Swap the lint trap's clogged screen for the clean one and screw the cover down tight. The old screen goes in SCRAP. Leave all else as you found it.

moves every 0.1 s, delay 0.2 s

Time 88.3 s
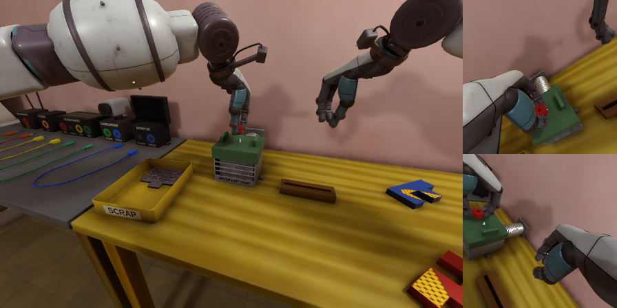C527 R568533372498599511484489598015t521540653i530576654m506576654e648521263 L506542385499600499466499406022t521466653i530422655m506426654e391506316 E505527

L500507500
hold
hold
hold
hold
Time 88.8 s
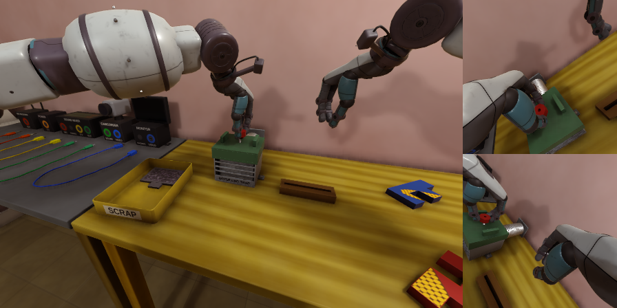C527 R568533373498599511484489598015t521540653i530576654m506576654e649521263 L508547388500600500460500408021t521466653i530422655m506426654e392509318 E505527

L499501502
L498502503
L498503503
hold
L500502500
L500503500
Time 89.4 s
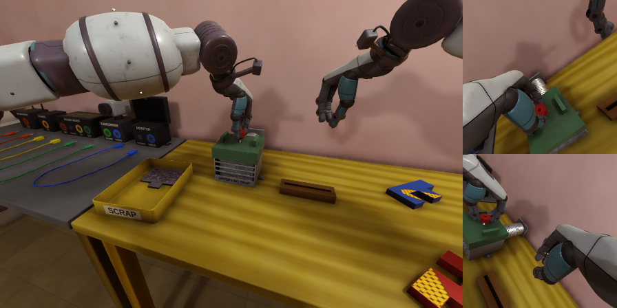C527 R568533373498599511484489598015t521540653i530576654m506576654e649521263 L507548389500600500460500408021t521466653i530422655m506426654e392509318 E505527

L500504500
L500504500
hold
hold
hold
